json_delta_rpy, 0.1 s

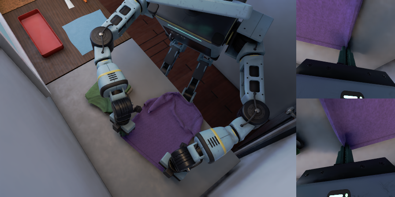R 644 -23 805, 21 7 -98, 14 99 10, 3. L 683 240 802, 19 -11 -98, 13 99 -8, 3. Base. Camera 847 218 1827, -37 -21 -90, -54 84 2

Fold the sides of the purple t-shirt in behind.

{"right": {"position": {"x": 5.3, "y": 0.1, "z": -0.5}, "grip": 0.04}, "left": {"position": {"x": 5.5, "y": 0.5, "z": 0.0}, "rotation": {"roll": 0.2, "pitch": 0.0, "yaw": 0.2}, "grip": 0.06}}
